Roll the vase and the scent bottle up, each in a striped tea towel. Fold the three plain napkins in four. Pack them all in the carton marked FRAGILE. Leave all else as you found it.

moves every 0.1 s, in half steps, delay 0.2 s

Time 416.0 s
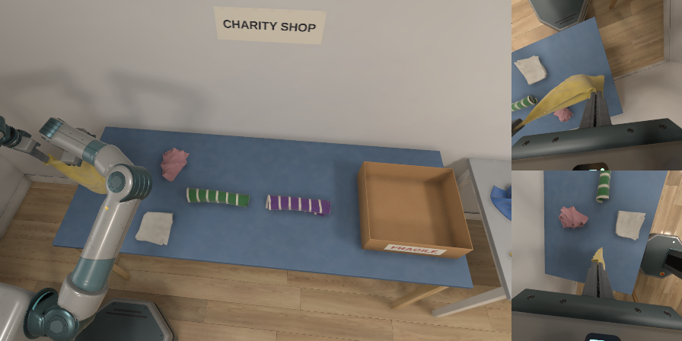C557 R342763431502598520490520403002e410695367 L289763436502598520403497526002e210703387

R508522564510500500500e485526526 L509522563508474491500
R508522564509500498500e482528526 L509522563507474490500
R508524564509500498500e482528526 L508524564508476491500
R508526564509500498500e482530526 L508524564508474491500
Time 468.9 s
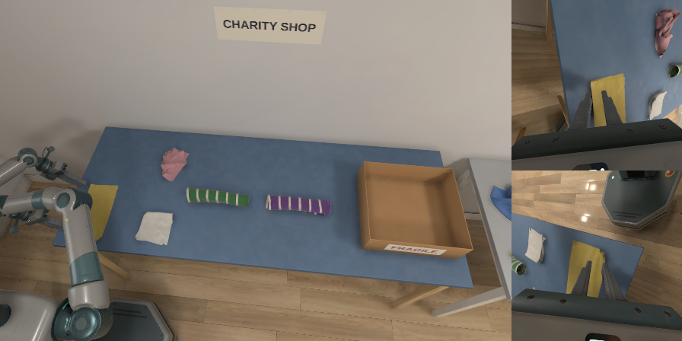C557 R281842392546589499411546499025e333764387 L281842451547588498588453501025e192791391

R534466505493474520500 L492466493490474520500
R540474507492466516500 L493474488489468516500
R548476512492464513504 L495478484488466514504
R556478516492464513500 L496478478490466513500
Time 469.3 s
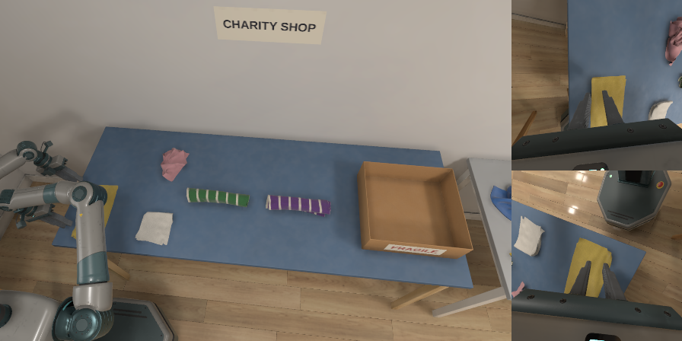C557 R286836393534594501407534486028e345760389 L280835451535593499593465514028e195784393

R561480519493464515500 L497480475488466511500
R561484519493464515500 L494482472488466511500
R563486521495464514504 L493486470488466511504
R557488520494464512500 L493488468490466513500
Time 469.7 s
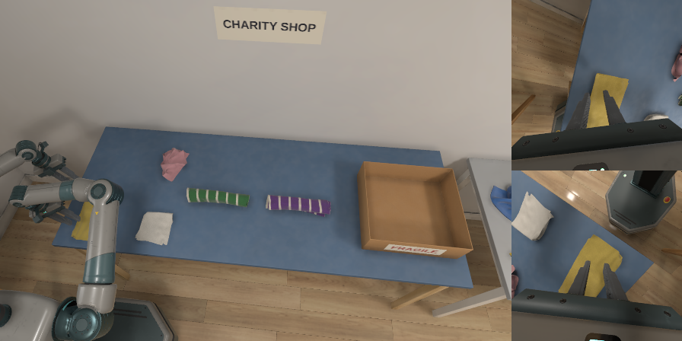C557 R297832397523597504411523461032e366759391 L278832446528596499589475539032e195778393

R553490521494464512500 L495488466490466513500
R545492521494464512500 L498490467487464512500e510480503
R539494519494464512503 L499494468488464511504e510480503
R530496520494464512500 L502496469490464510500e506486501
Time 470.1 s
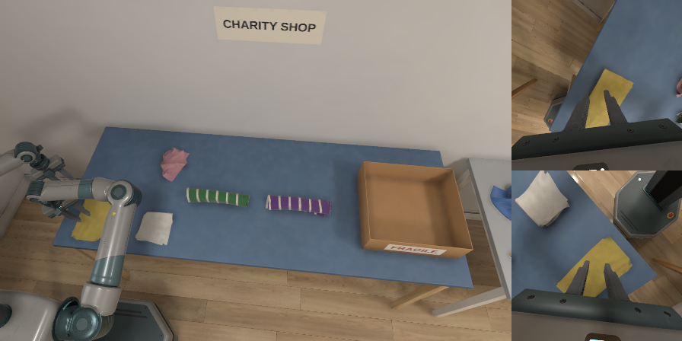C557 R306830401514599504421514440036e381762390 L277830441521598497579485559036e195775392

R523498521497464512500 L505498469493464508500e502488499
R519498523500464510500 L506498471494464505500
R518498521500462510504 L509496471495464504503
R517500523500462510500 L511498472497462502500
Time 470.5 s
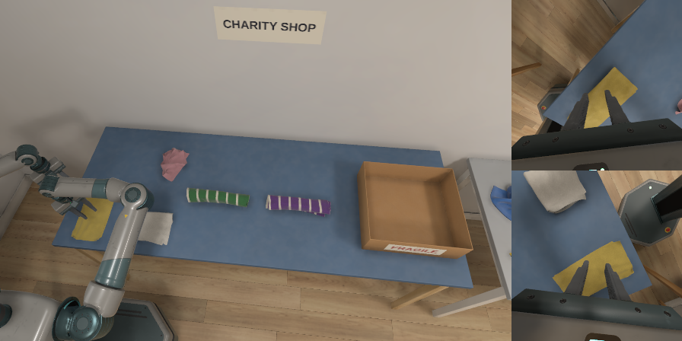C557 R311830406506600504436507424039e390766389 L278830436517599497564492577040e195772392

R516500525500462510500 L515500469497462502500
R515500527500462510500 L516500468495462504500
R512500526500462510503 L518500467495464504503
R510500527500464510500 L521500467495464504500
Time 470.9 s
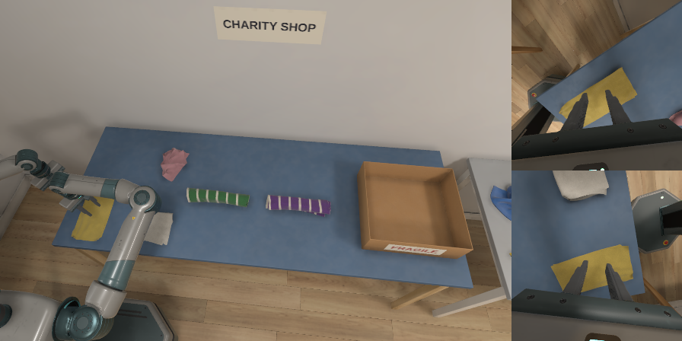C557 R314830411499600504456503410043e397770388 L280830431516599498544495590043e195771391

R507502527500464510500e518520497 L521500467495464504500
R505502526500464510500e513518498 L522500469495464504500
R501502524500466510500e507516500 L520500470498468504500
R500502520500474507500 L517502475497474502500
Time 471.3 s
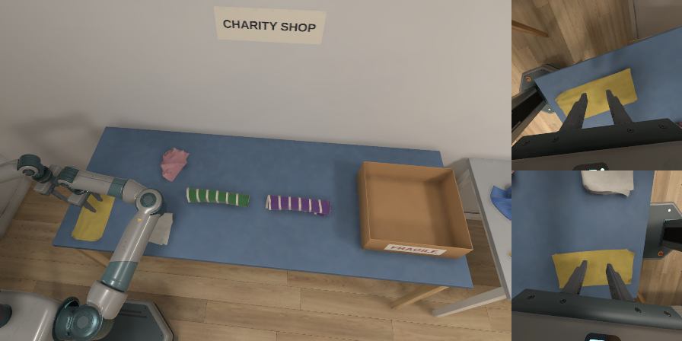C557 R315830416492600502478500402046e400773388 L283830425514599499522498598046e196769392

R499500516501482504503 L512500479497480502503
R499500508502490503500 L508500487
R500498503501496502500
hold
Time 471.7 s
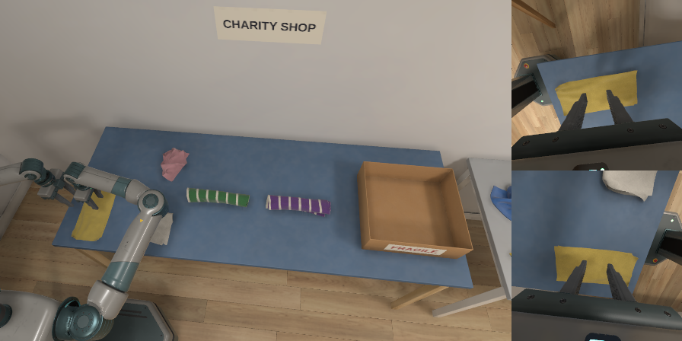C557 R314831419488599501492500400049e401775388 L286831422512599499508500600049e198768393

hold
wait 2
R498508497 L500508497
R496518498 L502518496
R492534499500498500500 L502532496500498500500e502512503
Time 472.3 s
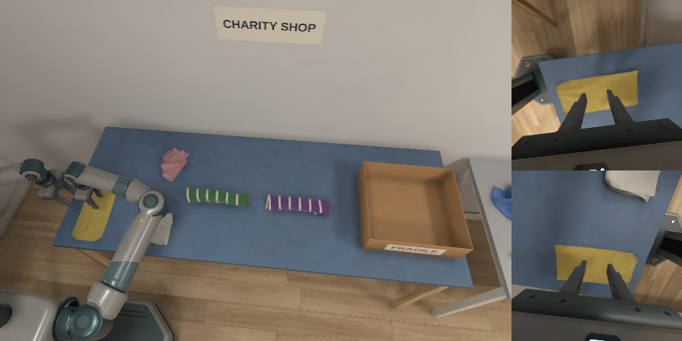C557 R314831419488599501492500400049e401775388 L286831422512599499508500600049e198768393

R490544500 L503544498
R489554498 L505552496
R490558497500498500500 L505558496
R493562498 L503560498502498499500
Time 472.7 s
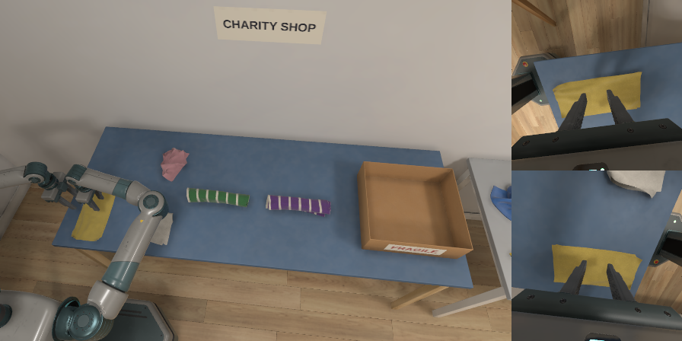C557 R313839420488599501493500400049e400780388 L286839421512599499507500600049e198771393

R496560498 L502560496
R499558498 L500558497
R500552497 L500554497
R500544497 L500544497
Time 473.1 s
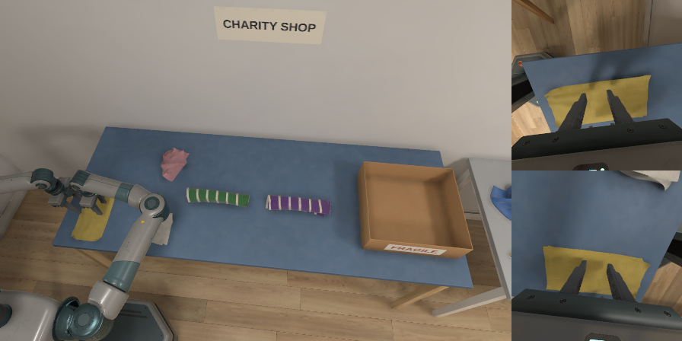C557 R311850419488599500493499400049e399787389 L287850421513599499507500600049e198778394

R502532499 L502530499
R500516497 L502516496
hold
L502498499501500502497
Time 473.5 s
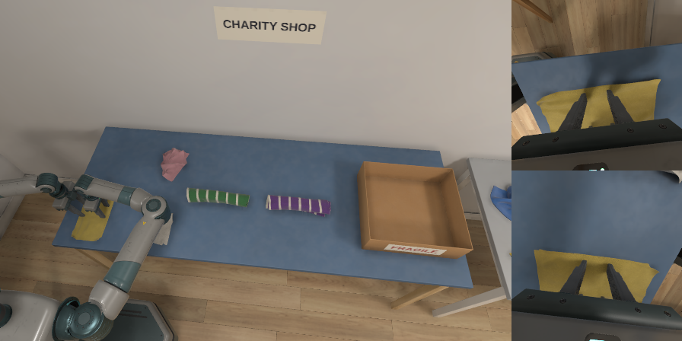C557 R311857419488599500493499400049e399791389 L287857421513599499506500600049e198782394

R502498499 L502496499501500502496
hold
L500498497500500500503
hold
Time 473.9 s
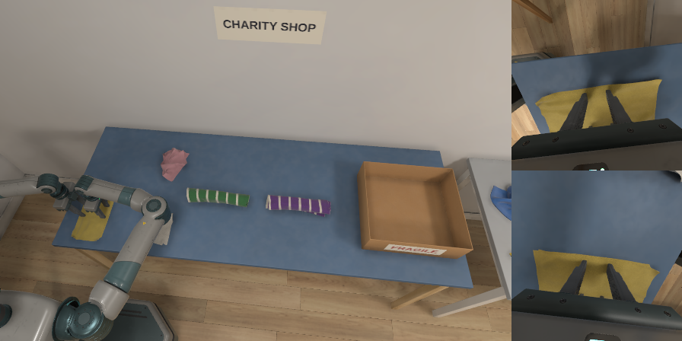C557 R312857419488599500493500400049e399791389 L287857421512599500506500600045e198782394

hold
hold
R500500497 L502500499
R500502497 L502502499
R500506497 L502506499
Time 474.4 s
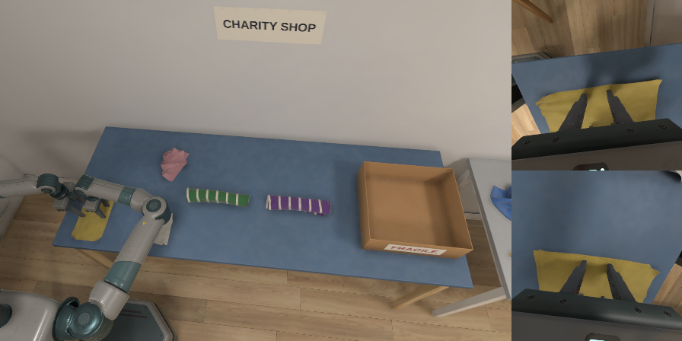C557 R312857419488599500493500400049e399791389 L287857421512599500506500600048e198782394

R499506498 L502506499
R499508498500498500490 L502506499500500500490
R499508498500498500490 L502508499500500500490
R502508499500500500497 L502506499500500500497
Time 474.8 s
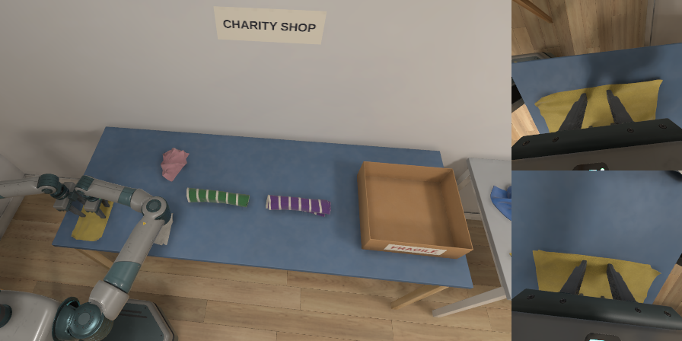C557 R311858419488599501494500400039e399792389 L287858421512599500506500600038e198782395

R502506499
R502506499500500500496
hold
L500504497
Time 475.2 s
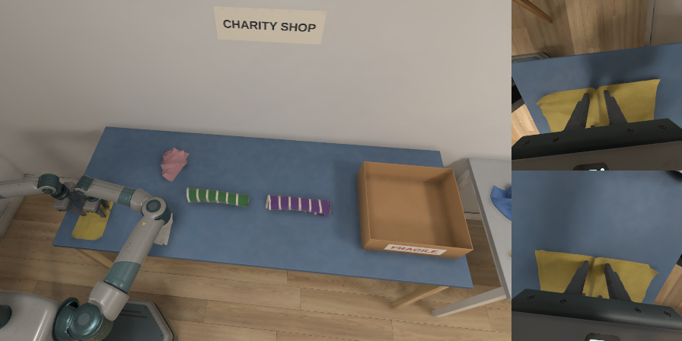C557 R311858419488599501494500400037e399792389 L287858421512599499506500600035e199782395

hold
R500506497500500500490 L499504498500500500490
hold
R500504497500500500497 L500504497500500500497
hold
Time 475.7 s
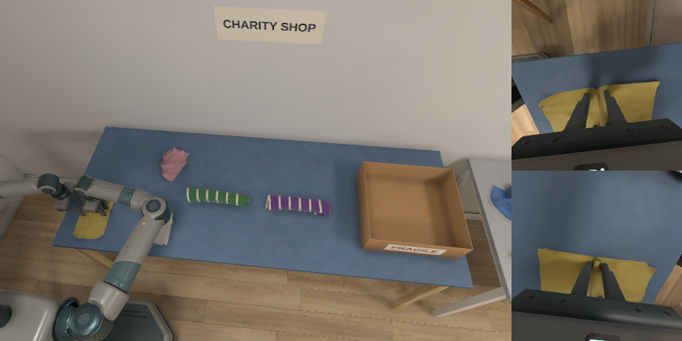C557 R311858419488599501494500400026e399792389 L287858421512599499507500600025e199782395

hold
R500506497
R500506497500500500490 L502504499500500500490
L502506499500500500490
R502506499498500501497 L499504498500500500497
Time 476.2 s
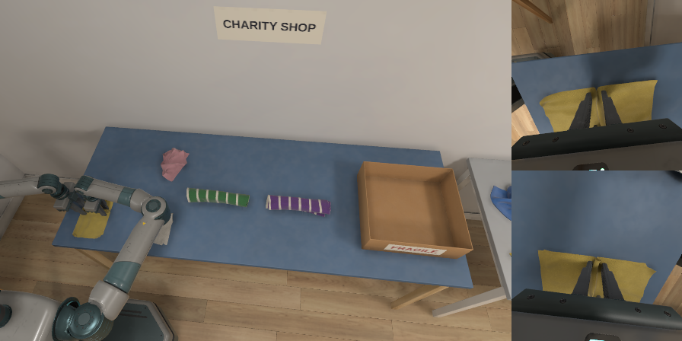C557 R311858419488599501494500400013e399792389 L287858421512599500507500600014e199782395

hold
R502506499500500500494 L499506498500500500494
R502506496500500500494 L500506497500500500494
R502506496
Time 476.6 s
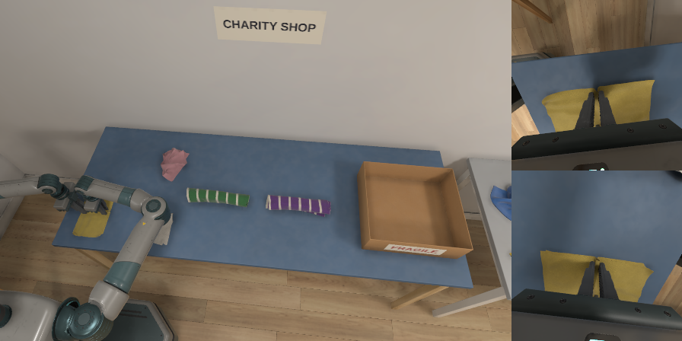C557 R311858420488599501494500400009e399792389 L287858421512599500507500600003e198782395

L500504497
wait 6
L500506497
hold
hold
L500504497
hold
hold
hold
hold
L500506497
hold
hold
L500504497
hold
hold
hold
hold
L500506497
hold
hold
L500504497
R500508497
hold
R502506496
L500506497
hold
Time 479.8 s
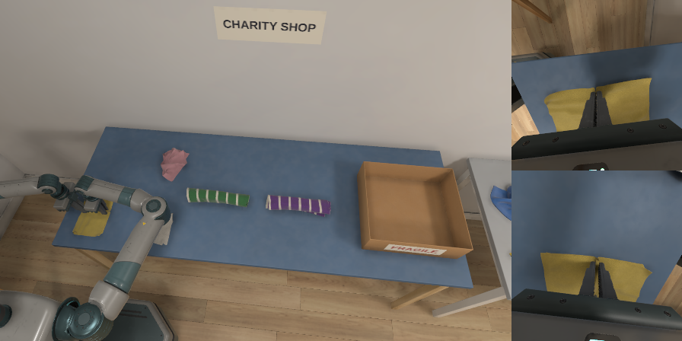C557 R311858420488599501494500400009e399792389 L287858421512599500507499600003e198783395

hold
L500504497
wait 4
L500506497
hold
hold
L499504498
R500508497
hold
R502506496 L500506497
hold
hold
hold
L500504497
hold
hold
R502502496 L500500497
R502496496 L499494498
R502488496 L499484498
R502478496 L500476497
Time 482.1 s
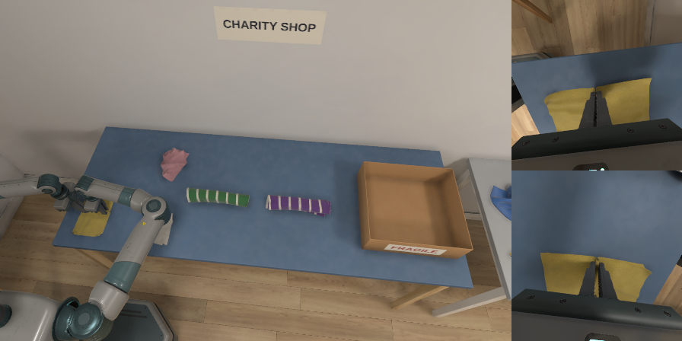C557 R311858420488599501494500400008e399792389 L287858421512599500507500600002e198783395

R500468497 L500468497500498500500
R502464499 L500466497
R502466499 L502468499
R503470498500502500500 L502470499
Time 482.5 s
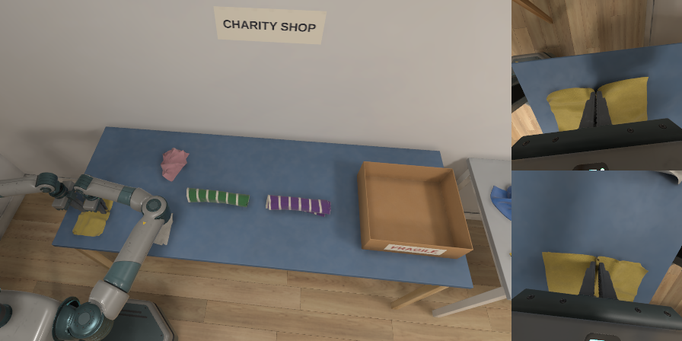C557 R311855419488599500494500400008e399790389 L287854421512599500506500600002e198781394

R502476496 L500476500
R502482499 L499480498
L500488497
R502494499
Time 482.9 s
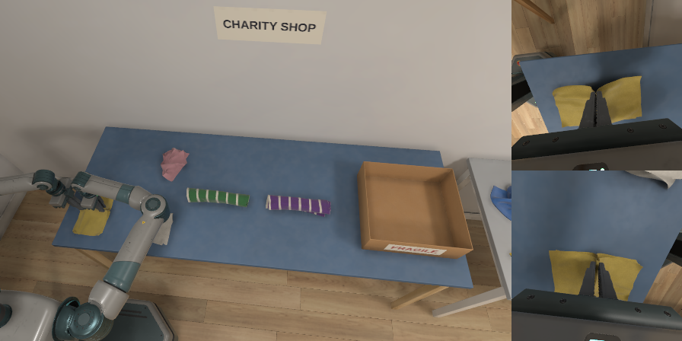C557 R312849419488599501493500400008e399787389 L287849421512599500506500600002e198778394

hold
R500498497
hold
hold
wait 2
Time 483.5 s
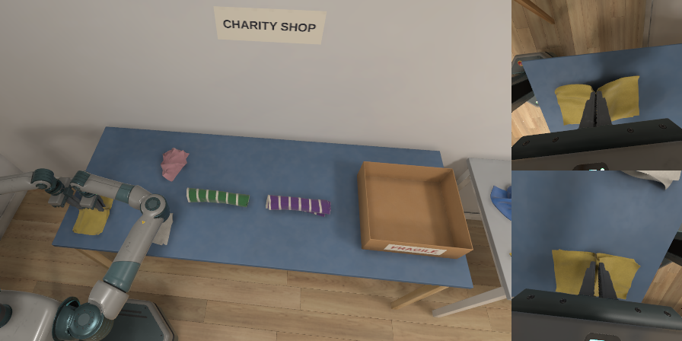C557 R312848419488599501493500400008e399787389 L287848421512599499506500600002e198778394

L499500498499500498500
hold
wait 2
R502502499 L502502499
R502506499 L502506499501500502500
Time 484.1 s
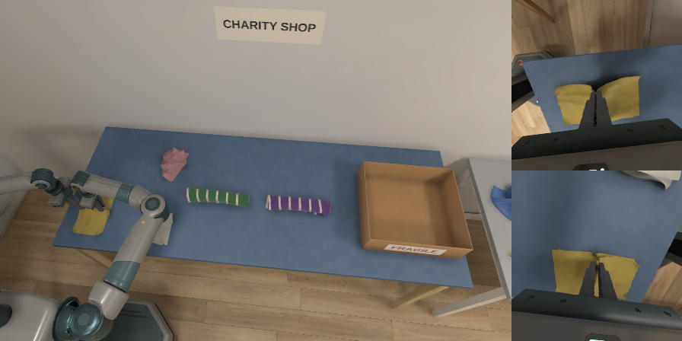C557 R311848419488599501493500400008e399787389 L286848421513599499506500600002e197778394

R502512499 L500514497
R502518499 L502518496
R500522497 L502522496
R500524497500498500500 L503524498
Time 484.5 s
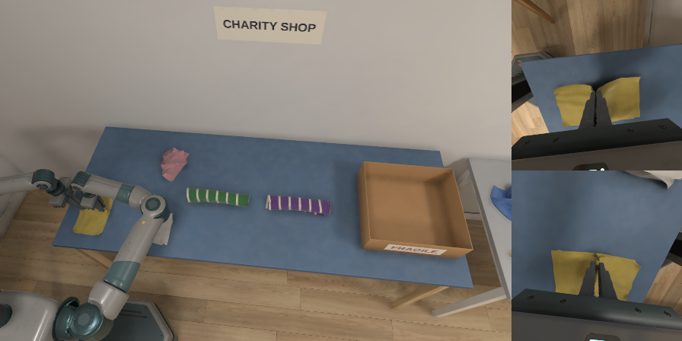C557 R312850419488599501493500400008e399788389 L286850421512599499506500600002e198779394

R500524497 L502524499501502502500
R502522499 L502522499
R502516499 L502518499
R502512499 L502512499
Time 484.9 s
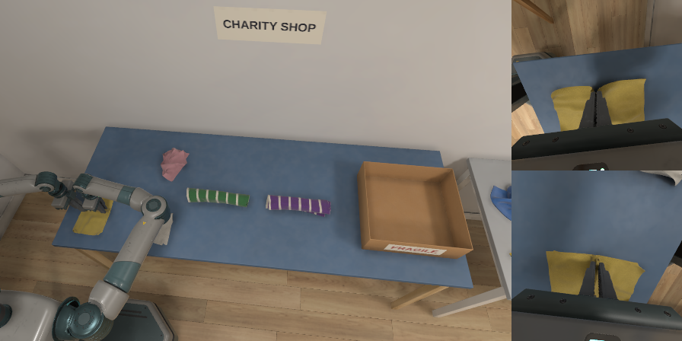C557 R312855419488599500494500400008e399791389 L287855421512599499506500600002e198782395

L500506497e504502502
L500502497e504500502
Le504500502
hold
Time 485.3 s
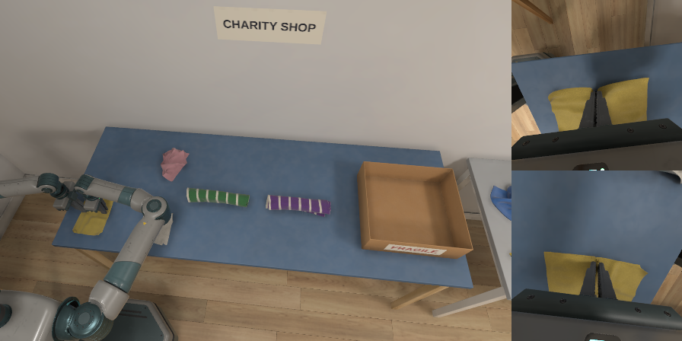C557 R312856420488599500494500400007e399792389 L287856421512599499507500600002e199782395

hold
R500500497500500500510
R500498497500500500527
hold
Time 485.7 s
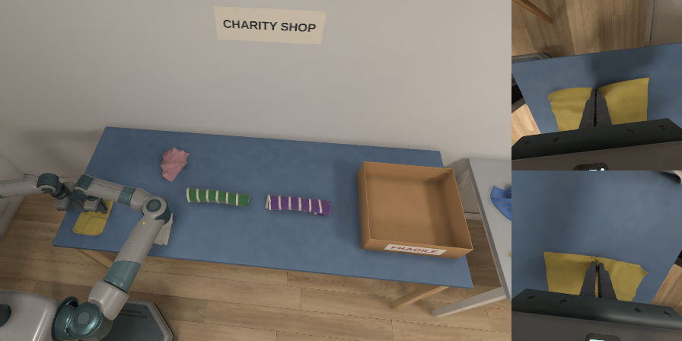C557 R312856420488599500494500400017e399791389 L287857421512599499507500600002e199782395

R499496498500500500516
R499494498
R499496498502502499500
R500496497
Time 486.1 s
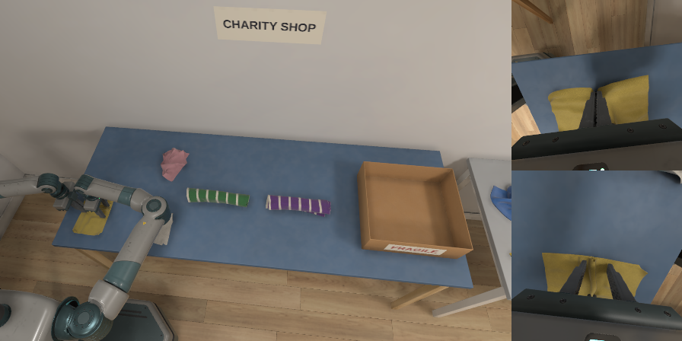C557 R311856420488599500494500400050e399791389 L287857421512599499507500600002e199782395

hold
hold
R502498499
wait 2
R502500499498498501500
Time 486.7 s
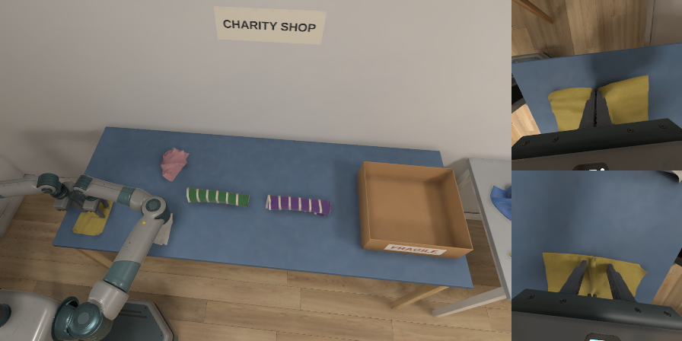C557 R311856419488599501493500400050e399791389 L287857421512599499507500600002e199782395

R502502499
R502504499
hold
hold
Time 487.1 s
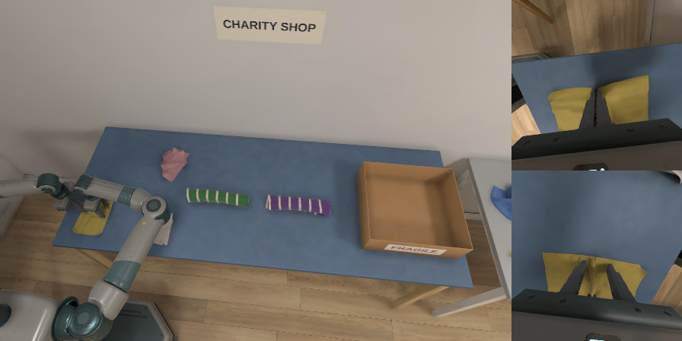C557 R311857420488599500494499400050e399792389 L287857421512599499507500600002e199782395

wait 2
L502500499
R502502499 L502502499
R500504497
R499506498500500500508 L500500497500500500507
R499504498 L500500497
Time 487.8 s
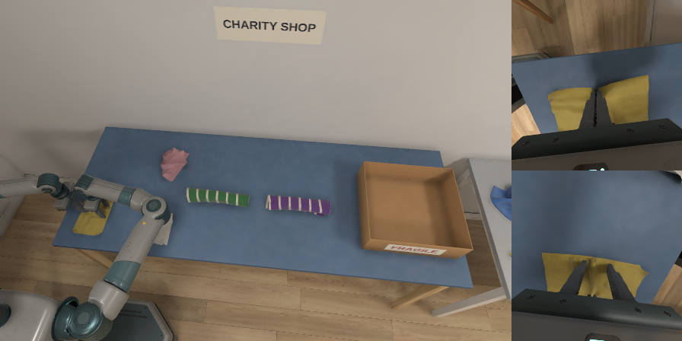C557 R312857420488599500494499400050e399792389 L287857421512599499507500600002e199783395

R499504498
hold
R500504497500500500508 L502500499500500500508
L502502499
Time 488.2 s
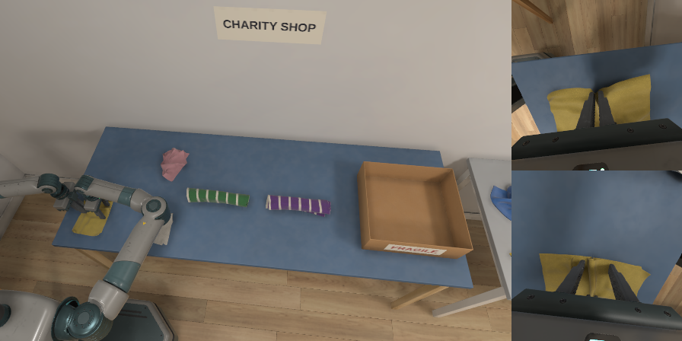C557 R311858420488599500494500400058e399792389 L287857421512599499507500600009e199783395

R502504499500500500508 L502502499500500500509
hold
R502502499498500501508 L500502497500500500509
hold
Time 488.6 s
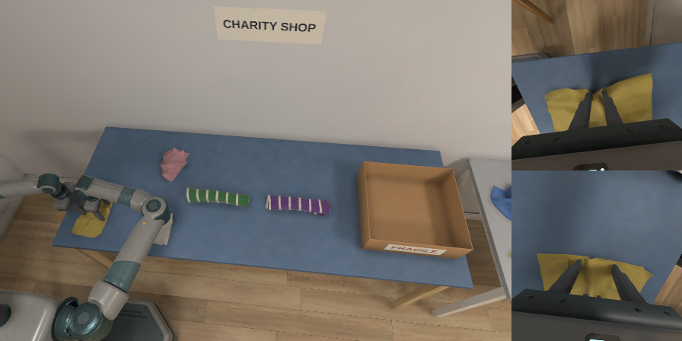C557 R311858420488599501494500400073e399792389 L287857421512599499507500600026e199783395

R502504499500500500508 L500502497500500500509
hold
R502504499500500500507 L500504497500500500509
hold
